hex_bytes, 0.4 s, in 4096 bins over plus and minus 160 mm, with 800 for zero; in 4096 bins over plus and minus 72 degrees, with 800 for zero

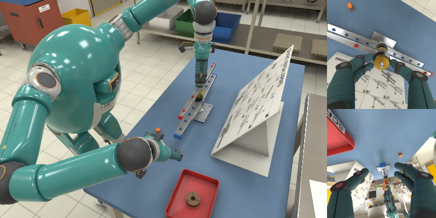R -13 551 459, 27 70 67, -85 -15 50, 58, tips 0 -38 146, 12 37 146, -12 37 147. L 122 483 740, 1 100 0, 11 0 99, 36, tips 0 27 145, 12 -26 147, -12 -26 146. Base. Camera 663, -2 66 76, 100 4 0

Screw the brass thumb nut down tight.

8008008008008008008AF8008008008008008008008008007FE8067FF8017FF93AC7E8007EF801800838800800821806800800800
